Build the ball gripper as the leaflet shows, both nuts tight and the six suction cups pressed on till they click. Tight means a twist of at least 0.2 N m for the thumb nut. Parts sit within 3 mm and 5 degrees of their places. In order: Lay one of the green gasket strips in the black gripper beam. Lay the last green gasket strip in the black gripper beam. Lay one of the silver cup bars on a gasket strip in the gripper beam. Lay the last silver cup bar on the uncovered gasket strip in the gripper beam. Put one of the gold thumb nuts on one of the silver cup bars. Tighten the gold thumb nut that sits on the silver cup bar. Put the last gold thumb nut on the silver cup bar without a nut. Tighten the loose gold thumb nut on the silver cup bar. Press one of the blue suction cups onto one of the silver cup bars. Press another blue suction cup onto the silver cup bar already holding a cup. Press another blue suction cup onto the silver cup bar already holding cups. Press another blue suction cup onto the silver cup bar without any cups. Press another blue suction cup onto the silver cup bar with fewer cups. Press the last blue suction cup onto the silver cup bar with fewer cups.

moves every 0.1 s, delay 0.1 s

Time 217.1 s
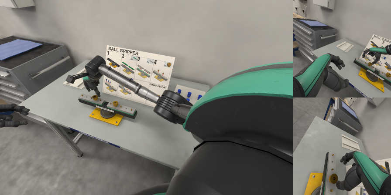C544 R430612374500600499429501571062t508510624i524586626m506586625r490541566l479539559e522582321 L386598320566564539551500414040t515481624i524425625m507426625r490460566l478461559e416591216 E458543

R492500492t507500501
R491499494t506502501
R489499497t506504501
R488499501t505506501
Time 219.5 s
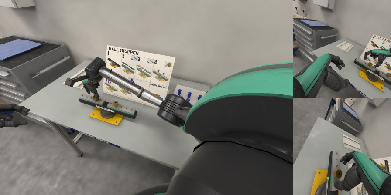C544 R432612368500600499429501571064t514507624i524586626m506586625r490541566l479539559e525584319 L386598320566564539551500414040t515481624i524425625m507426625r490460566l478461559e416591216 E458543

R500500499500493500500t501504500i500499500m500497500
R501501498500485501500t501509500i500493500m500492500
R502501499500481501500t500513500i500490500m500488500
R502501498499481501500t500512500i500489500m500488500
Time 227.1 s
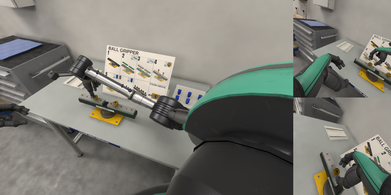C544 R434605366499600499472501596036t515521624i524572625m507572626r490540566l479539560e518584317 L386597320566564539551500414040t515481624i524425625m507426625r490460566l478461559e416591216 E458543

Rt500476501i496527500m499474467
Rt501475498i495525497m500478460
Rt500481497i494516496m501492470
Rm501500484
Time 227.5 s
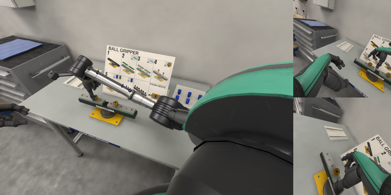C544 R434606366499600499472501596059t515499625i520600626m505545593r490540566l479539560e518584317 L386597320566564539551500414040t515481624i524425625m507426625r490460566l478461559e416591216 E458543

Rt500495499m501500492
hold
R502498500t501507501i500497501
R511492500500501501500t500511502i500491502
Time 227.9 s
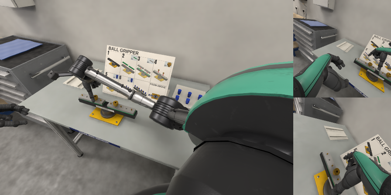C544 R434606366499600499472501596072t515488623i515606624m506544575r490540566l479539560e518584317 L386597320566564539551500414040t515481624i524425625m507426625r490460566l478461559e416591216 E458543

R522488501500501502500t500511501i500489502
R536489502499502504500t500512500i500488500
R548494503499502504500t500510500i500489500
R555497503499503505500t500510500i500490500
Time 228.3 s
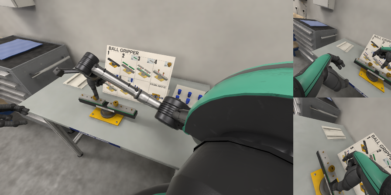C544 R442602367497600499473500596052t515501625i515593626m507543575r490540566l479539560e525586317 L386597320566564539551500414040t515481624i524425625m507426625r490460566l478461559e416591216 E458543

R558499503499503505500t500512500i500488500
R559500502498503505500t500511500i500489500
R559501502498503505500t500509500i500489500
R559500503499503506500t500508500i500495500
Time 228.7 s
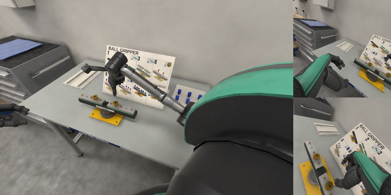C544 R464601367489599498477499597031t515515625i515579626m507543575r490540566l479539560e546591314 L386597320566564539551500414040t515481624i524425625m507426625r490460566l478461559e416591216 E458543

R559500503499503506500t500502500i500495500
R560500503499503506500t500503500
R559501502499503506500t500503499i500494499m500500499
R559501502499504506500t500511497i501488497m500500497r500501498l500501498
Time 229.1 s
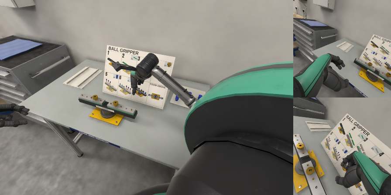C544 R487601368481598497481499598022t515521625i515572626m507543575r490540566l479539560e568591305 L386597320566564539551500414040t515481624i524425625m507426625r490460566l478461559e416591216 E458543

R559501502499504507500t500501500i499500500m499500500r500500501l501500500
R559501502499504507500i499504501m500500501r500500501
R559500502499504508500l500500501
R559500502499504508500
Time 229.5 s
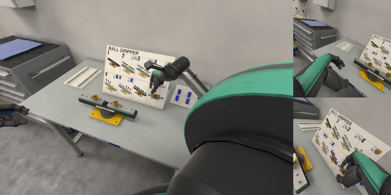C544 R510601369471596498486498599016t515525624i515568625m506543574r490540566l479539559e581592289 L386597320566564539551500414040t515481624i524425625m507426625r490460566l478461559e416591216 E458543

R559501502500504508500
R559502501500505508500
R559501501500505509500
R559501501500505510500
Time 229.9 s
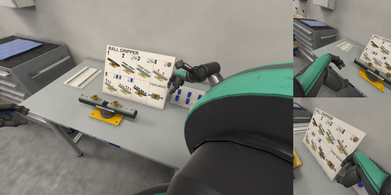C544 R533601370460592499491497600018t515523625i515570626m507543574r490540566l478539560e585593274 L386597320566564539551500414040t515481624i524425625m507426625r490460566l478461559e416591216 E458543

R558502501500505510500
R558505501501505511500
R557509501501506511500
R555516501501506512500
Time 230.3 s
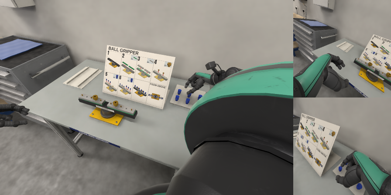C544 R556602371447585503499496600018t515523625i515570626m507543574r490540566l478539560e585594267 L386597320566564539551500414040t515481624i524425625m507426625r490460566l478461559e416591216 E458543

R551523501501506512500
R543529500502506512500
R534533500502506511500
R523534499502505509500
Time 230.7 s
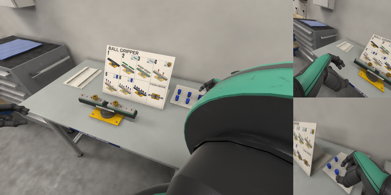C544 R577610372434575509508494600018t515523625i515570626m507543574r490540566l478539560e583595265 L386597320566564539551500414040t515481624i524425625m507426625r490460566l478461559e416591216 E458543

R515531499502505508500
R508526499502504506500
R505520499501503505500
R502511500
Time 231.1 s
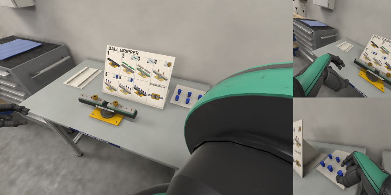C544 R584622372426566516515493599018t515523625i515570626m507543574r490540566l478539560e579598266 L386597320566564539551500414040t515481624i524425625m507426625r490460566l478461559e416591216 E458543

hold
hold
R500499500500500500500
hold
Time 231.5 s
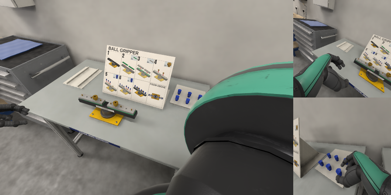C544 R584625372425564517516493598018t515523625i515570626m507543574r490540566l478539560e578598267 L386597320566564539551500414040t515481624i524425625m507426625r490460566l478461559e416591216 E458543

R499501501
R495507506500499500500
R492514510501498500500
R490517509
R491515505
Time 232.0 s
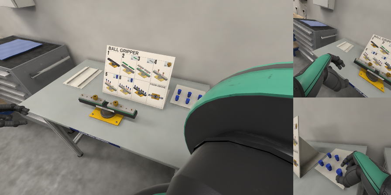C544 R583626374425564516515493599018t515523625i515570626m507543574r490540566l478539560e577599269 L386597320566564539551500414040t515481624i524425625m507426625r490460566l478461559e416591216 E458543

R494509501
hold
hold
hold
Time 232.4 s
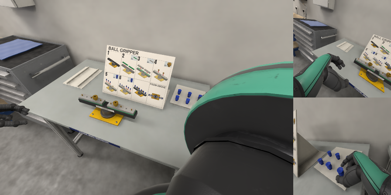C544 R581631375425564516514492599018t515523625i515570626m507543574r490540566l478539560e575600270 L386597320566565539551500414040t515481624i524425625m507426625r490460566l478461559e416591216 E458543

Rt500502500i500499500
Rt500506500i500494500
hold
Rt499506500i500494500
Rt500505500i501494500
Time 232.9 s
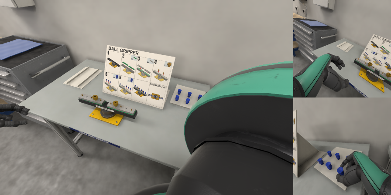C544 R581631375425564516515492599012t515528625i515566626m507543574r490540566l478539560e575600270 L386597320566564539551500414040t515481624i524425625m507426625r490460566l478461559e416591216 E458543

Rt500504500i501494500
Rt500502499i500497499
Rt501509497i501491497m500500498r500500498l500500499
Rt501516495i502486495m500500497r500500497l501500497
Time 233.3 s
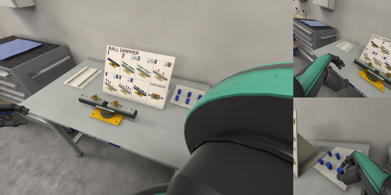C544 R581631375425564516515492599008t515530625i515562626m507543574r490540566l478539560e575600270 L386597320566564539551500414040t515481624i524425625m507426625r490460566l478461559e416591216 E458543

Rt502519494i503483494m500500497
Rm500500497r500500497l501501497
Rt502518494i503482494m500500497r500500497
Rm500500497r500500497l500500498
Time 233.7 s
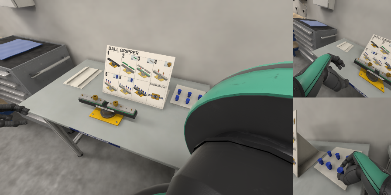C544 R581631375425564516515492599006t515532624i516561625m507544571r490540563l479540557e575600270 L386597320566564539551500414040t515481624i524425625m507426625r490460566l478461559e416591216 E458543

Rm500500497r500500497l500500498
hold
Rm500500497r500501497l500501498
R500497500
R500486500m500500497l500501498
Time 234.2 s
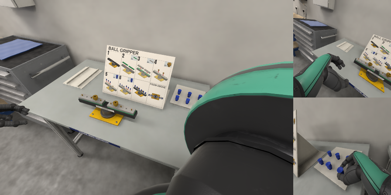C544 R581631375425564516515492599006t515532624i515561626m507544567r491540559l479540554e575600270 L386597320566564539551500414040t515481624i524425625m507426625r490460566l478461559e416591216 E458543

R499473500500499500500m500500497r499501499l500501498
R496460500500493500500
R490453500500487501500
R479452499500482501500m500501499r500501499
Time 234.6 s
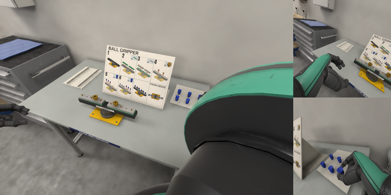C544 R580622375424564514511492599006t515532624i515561626m507544563r490541557l478542551e578598269 L386597320566564539551500414040t515481624i524425625m507426625r490460566l478461559e416591216 E458543

R468456496500480500500
R458463494500480500500
R451470493500481501500
R446480493500482501500
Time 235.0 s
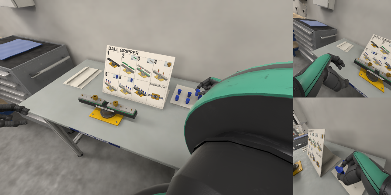C544 R568605373424564494486492599006t515532624i515561626m507545562r490542556l478542551e583594274 L386597320566565539551500414040t515481624i524425625m507426625r490460566l478461559e416591216 E458543

R444487493500483501500
R443494494499485500500
R442497494500487500500
R441499495500488500500
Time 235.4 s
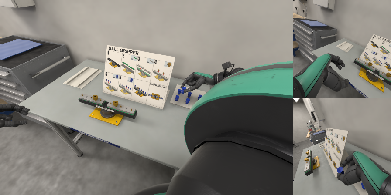C544 R546599369427564476463493593006t515532624i515561626m507545562r490542556l478542551e582595279 L386597320566565539551500414040t515481624i524425625m507426625r490460566l478461559e416591216 E458543

R440499495500489501500
R441499496500491501500
R441499497500493500500e490502513
R441499498500496500500
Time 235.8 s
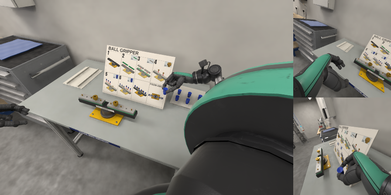C544 R523599366432564465449493586006t515532624i515561626m507545562r490542556l478542551e577596284 L386597320566565539551500414040t515481624i524425625m507426625r490460566l478461559e416591216 E458543

R441500499500498500500
R441500499
R441499500
R441499501501502500500
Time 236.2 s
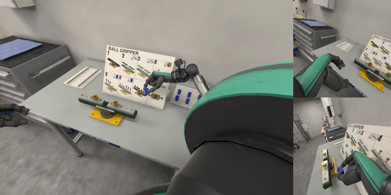C544 R499599365434564461445494583006t515532624i515561626m507545562r490542556l478542551e572597289 L386597320566565539551500414040t515481624i524425625m507426625r490460566l478461559e416591216 E458543

R441500502501504500500
R442500502500507500500
R442500503500509500500
R441499503501510500500
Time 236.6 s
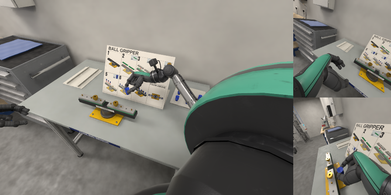C544 R476599366432564464448494585006t515532624i515561626m507545562r490542556l478542551e563599295 L386597320566565539551500414040t515481624i524425625m507426625r490460566l478461559e416591216 E458543

R441499504501512500500
R442500505500513500500
R442500506500514500500
R441500507501515499500
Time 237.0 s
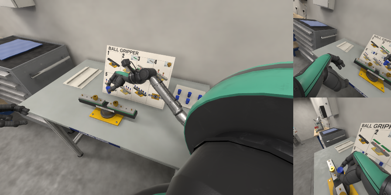C544 R455599367428564472459494591006t515532624i515561626m507545562r490542556l478542551e549601298 L386597320566565539551500414040t515481624i524425625m507426625r490460566l478461559e416591216 E458543

R442500507501516499500e451499499
R446501507501516500500e461494506
R452503507501515500500e471491511
R461508507501514500500e478490512
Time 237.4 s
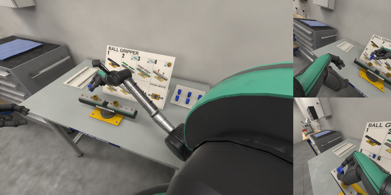C544 R430599371424564488480494598006t515532624i515561626m507545562r490542556l478542551e531600299 L386597320566565539551500414040t515481624i524425625m507426625r490460566l478461559e416591216 E458543

R469512506501512500500e482491509
R479515504500510500500e489493506
R487515502500507500500e494496504
R495509501e498498502
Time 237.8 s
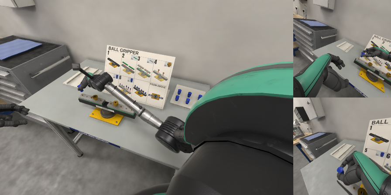C544 R416603374423564501496494600006t515532624i515561626m507545562r490542556l478542551e524597304 L386597320566565539551500414040t515481624i524425625m507426625r490460566l478461559e416591216 E458543

Re499500500
R501500500
hold
hold
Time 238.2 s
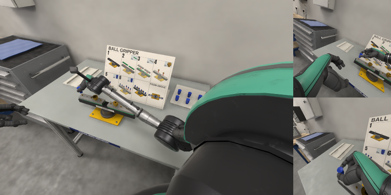C544 R415605374423564503499494600006t515532624i515561626m507545562r490542556l478542551e523596304 L386597320566564539551500414040t515481624i524425625m507426625r490460566l478461559e416591216 E458543

R500502500
R500504500
R501506499500500501500
R501506499
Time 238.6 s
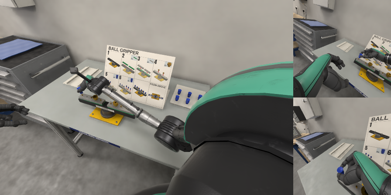C544 R415606374423564503499494600006t515532624i515561626m507545562r490542556l478542551e523596304 L386597320566564539551500414040t515481624i524425625m507426625r490460566l478461559e416591216 E458543

R501507499500500501500e503501500
R500506500t503518494i503482493r500501500e504499503
R500505500e504499503
Re502499502
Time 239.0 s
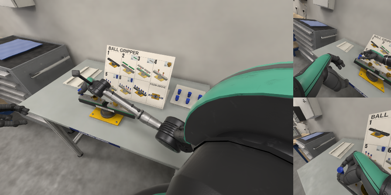C544 R415609374422563503499494600006t515532624i515561626m507545562r490542556l478542551e524597304 L386597320566564539551500414040t515481624i524425625m507426625r490460566l478461559e416591216 E458543

hold
hold
R500503500
R500505500
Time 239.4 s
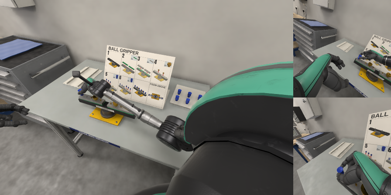C544 R415609374422563503499494600006t516532624i515561625m507545562r490543556l478542551e525597304 L386597320566564539551500414040t515481624i524425625m507426625r490460566l478461559e416591216 E458543

R500507499
R500509499
R500510499
R500511499t500517495
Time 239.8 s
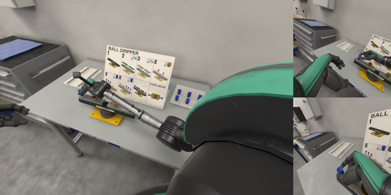C544 R415610374422563503499493600006t517532624i515561625m507545562r490543556l478542551e524597304 L386597320566564539551500414040t515481624i524425625m507426625r490460566l478461559e416591216 E458543

hold
hold
R500504499
R500501500t499518494
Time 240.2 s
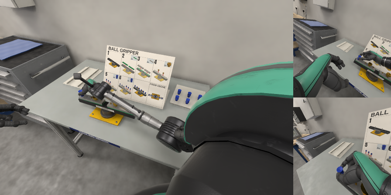C544 R415611374422562504499493600006t517532624i515561625m507545562r490543556l478542551e524597304 L386597320566564539551500414040t515481624i524425625m507426625r490460566l478461559e416591216 E458543

R500500500
hold
R500501499
hold
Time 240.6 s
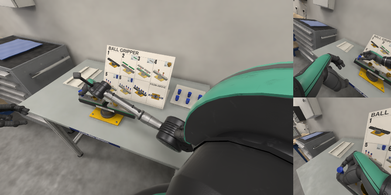C544 R415611374422563503499494600006t517532624i515561625m507545562r490543556l478542551e525597304 L386597320566564539551500414040t515481624i524425625m507426625r490460566l478461559e416591216 E458543

hold
R500500500
R500498500
hold
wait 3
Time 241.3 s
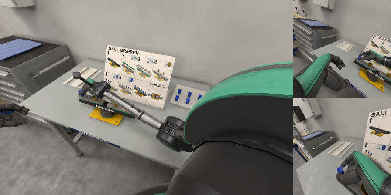C544 R415611374423563503499494600006t516532624i515561625m507545562r490543556l478542551e524597304 L386597320566564539551500414040t515481624i524425625m507426625r490460566l478461559e416591216 E458543

R500498499
hold
hold
R501498500
hold
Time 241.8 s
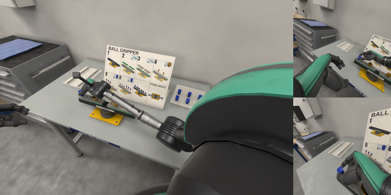C544 R415611374423563503499494600006t515532624i515561625m507545562r490543556l478542551e524597304 L386597320566564539551500414040t515481624i524425625m507426625r490460566l478461559e416591216 E458543

hold
Rt500509497i502491497
R500499500t500501500i500500501
Rt500499500i500501500
R500499499499501500500t500499500i499501500
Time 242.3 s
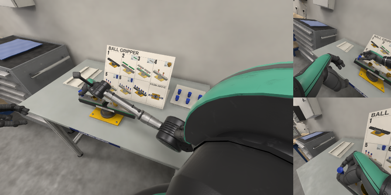C544 R415611374422563503499494600008t515531625i516562626m507545562r490543556l478542551e525597304 L386597320566564539551500414040t515481624i524425625m507426625r490460566l478461559e416591216 E458543

Rt501498500i500502499
Rt500498500i500502500
Rt500494500i500507500m500499504r500499502l500499503
Ri500506500r500498506
